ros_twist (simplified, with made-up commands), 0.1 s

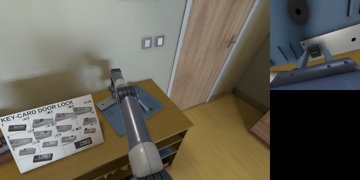R 743 -196 33, 12 2 -99, -16 99 0, 50. Base. Camera 13 106 734, 64 -43 -64, -55 -83 0

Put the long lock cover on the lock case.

twist: {linear: {x: -0.001, y: 0.005, z: -0.002}, angular: {x: 0.00, y: 0.00, z: 0.00}}
gripper: {position: 0.010}
cmd_vel: {linear: {x: 0.000, y: 0.000}, angular: {z: 0.00}}
